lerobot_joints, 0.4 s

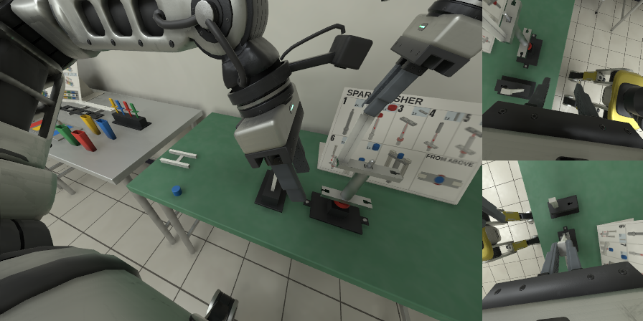R joints 118 27 -94 80 -58 91 -36, 467 -72 333, -1 26 -96, 100 3 0, 15. L joints 117 42 -90 129 -62 61 -1, 294 18 275, 2 -50 -86, -100 -3 0, 48. Torso joints 378. Base. Head 24 43. Camera 116 33 457, 67 29 -68, 40 -92 0
{"right_j1.pos": 118.0, "right_j2.pos": 27.4, "right_j3.pos": -93.5, "right_j4.pos": 79.8, "right_j5.pos": -57.5, "right_j6.pos": 91.4, "right_j7.pos": -36.3, "right_grip.pos": 13, "left_j1.pos": 117.1, "left_j2.pos": 42.5, "left_j3.pos": -90.0, "left_j4.pos": 129.1, "left_j5.pos": -62.3, "left_j6.pos": 61.4, "left_j7.pos": -1.2, "left_grip.pos": 43, "t1.pos": 378.4, "forward.pos": 0.0, "left.pos": 0.0, "turn_left.pos": 0.0, "pan.pos": 23.7, "tilt.pos": 42.9}

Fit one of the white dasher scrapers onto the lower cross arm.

{"right_j1.pos": 117.0, "right_j2.pos": 28.9, "right_j3.pos": -96.0, "right_j4.pos": 82.8, "right_j5.pos": -57.6, "right_j6.pos": 87.7, "right_j7.pos": -36.5, "right_grip.pos": 0, "left_j1.pos": 117.3, "left_j2.pos": 42.4, "left_j3.pos": -89.8, "left_j4.pos": 128.8, "left_j5.pos": -62.0, "left_j6.pos": 61.6, "left_j7.pos": -1.3, "left_grip.pos": 43, "t1.pos": 376.5, "forward.pos": 0.0, "left.pos": 0.0, "turn_left.pos": 0.0, "pan.pos": 23.5, "tilt.pos": 42.9}
